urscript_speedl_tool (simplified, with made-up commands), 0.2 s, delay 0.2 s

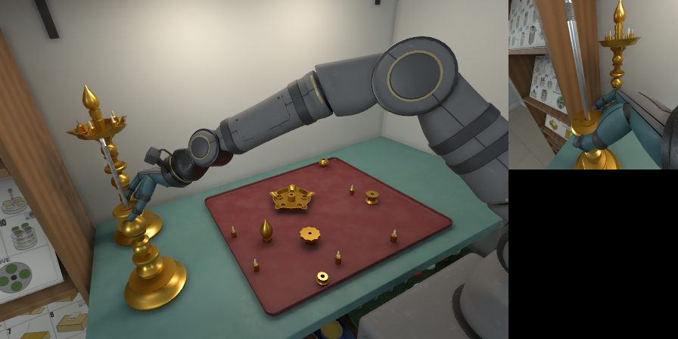R -278 299 447, -63 65 -44, -57 0 82, 34, tips 14 6 104, 13 69 105, 5 38 52. Base. Camera 1378, -5 47 88, 100 10 0

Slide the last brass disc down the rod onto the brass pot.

speedl(in_tool([-0.002, -0.001, 0.001, 0.00, 0.00, 0.00]), a=5)
rq_move(148)
set_thumb([-0.005, -0.061, 0.002])
set_index([-0.005, 0.063, 0.005])
set_middle([0.000, 0.000, 0.000])
set_base([0.000, 0.000, 0.00])
